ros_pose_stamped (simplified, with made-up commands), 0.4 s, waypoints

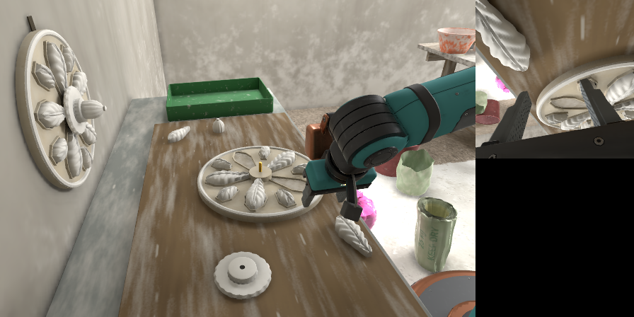R 552 -38 82, 9 -47 -88, 98 19 0, 63. Camera 700 495 488, 3 -86 -50, -100 -2 -4
pose: {position: {x: 0.5519, y: -0.0379, z: 0.0821}, orientation: {x: 0.617, y: 0.747, z: -0.158, w: 0.191}}
gripper: {position: 0.0625}

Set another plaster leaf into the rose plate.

pose: {position: {x: 0.5004, y: -0.0095, z: 0.0643}, orientation: {x: 0.569, y: 0.791, z: -0.131, w: 0.184}}
